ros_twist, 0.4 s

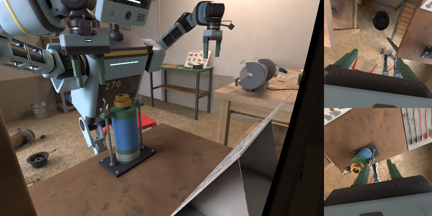R 447 -324 323, 0 -1 -100, -16 -99 1, 50. L 455 335 349, 0 0 -100, 0 -100 0, 110. Base. Camera 935 -555 422, -65 68 -34, 73 68 -2

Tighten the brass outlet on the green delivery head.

finished: true
